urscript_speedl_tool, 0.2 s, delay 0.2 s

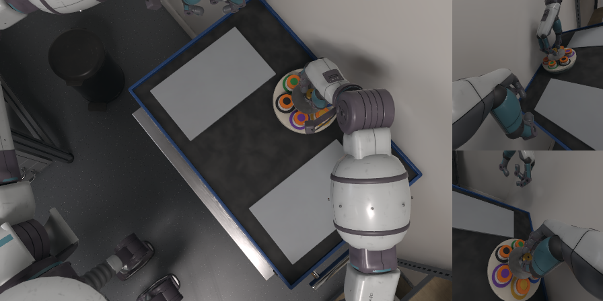R 210 937 300, 0 100 -1, -23 1 97, 16, tips 21 41 153, 34 76 154, 9 77 154. L -32 887 491, 0 100 1, -100 0 -7, 25, tips 24 -27 133, 25 -90 135, 9 -54 93. Base. Camera 1042, 0 99 17, 100 0 0

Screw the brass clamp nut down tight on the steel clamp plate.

speedl(in_tool([0.003, 0.001, 0.000, 0.02, 0.01, 1.52]), a=5) # right
rq_move(255) # right
set_thumb([0.000, 0.000, 0.000]) # right
set_index([0.000, 0.000, 0.000]) # right
set_middle([0.000, 0.000, 0.000]) # right
speedl(in_tool([0.000, 0.000, 0.000, 0.00, 0.00, 0.00]), a=5) # left
rq_move(202) # left
set_thumb([0.000, 0.000, 0.000]) # left
set_index([0.000, 0.000, 0.000]) # left
set_middle([0.000, 0.000, 0.000]) # left
set_base([0.000, 0.000, 0.00])
